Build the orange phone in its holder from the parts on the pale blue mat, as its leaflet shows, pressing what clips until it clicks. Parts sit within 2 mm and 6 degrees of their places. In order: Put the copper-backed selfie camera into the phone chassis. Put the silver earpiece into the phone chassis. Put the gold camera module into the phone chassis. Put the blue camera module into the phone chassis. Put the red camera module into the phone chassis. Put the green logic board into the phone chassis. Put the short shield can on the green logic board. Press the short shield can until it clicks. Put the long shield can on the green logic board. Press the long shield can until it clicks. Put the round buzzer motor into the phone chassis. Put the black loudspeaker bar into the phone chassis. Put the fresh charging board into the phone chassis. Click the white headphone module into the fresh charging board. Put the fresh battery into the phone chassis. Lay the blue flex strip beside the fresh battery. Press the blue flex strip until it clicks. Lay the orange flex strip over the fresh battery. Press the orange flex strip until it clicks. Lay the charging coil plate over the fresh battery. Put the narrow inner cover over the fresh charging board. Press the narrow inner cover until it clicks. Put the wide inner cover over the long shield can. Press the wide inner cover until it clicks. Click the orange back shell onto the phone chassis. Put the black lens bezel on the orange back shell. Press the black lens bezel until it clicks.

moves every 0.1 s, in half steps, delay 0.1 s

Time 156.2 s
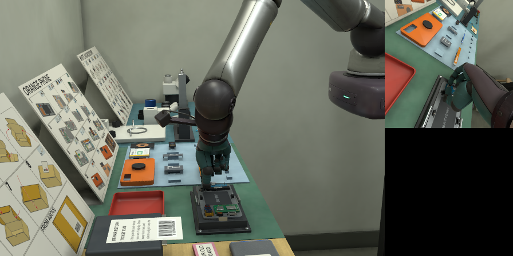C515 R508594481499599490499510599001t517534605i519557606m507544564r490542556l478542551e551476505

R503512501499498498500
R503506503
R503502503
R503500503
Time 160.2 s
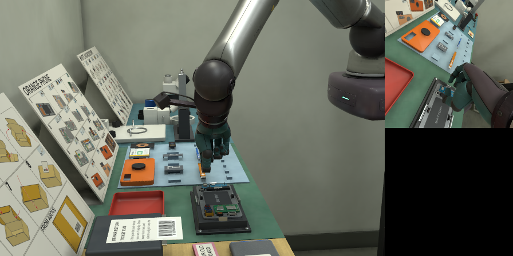C515 R508585482500599489499511599006t517532606i518562608m506543574r490540566l478539560e554470507

R503498501
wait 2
Rt500499501i499502502m500500501
Rt500492509i499510511m500501512
Rt500477517i500525517m499511532
Rt499464516i504536514m498539547
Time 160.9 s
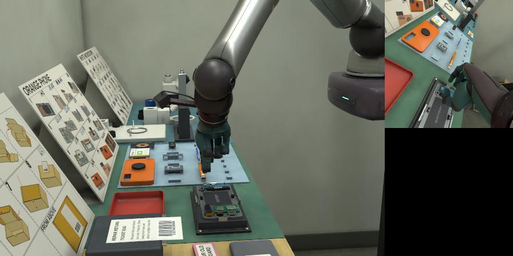C515 R508585481500599489499511599009t517530609i517565612m506543577r490540566l478539560e554469507

Rt500465508i505532505m501560538
Rt498478500i506518499m501546518
Rm502529502
Rt498497499
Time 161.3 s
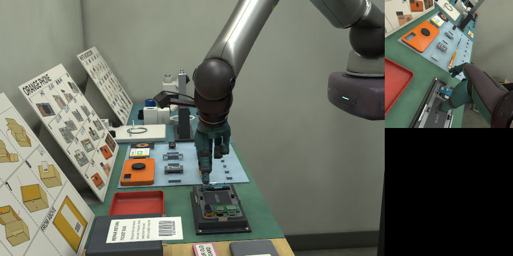C515 R508585482500599489499511599096t516490624i523605625m506598626r490540566l478539560e554469507

hold
Rm500502500
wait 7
R501498504500498500500t500502501i500498501m500499500
R500498513500494500500t500516501i500485501m500488500
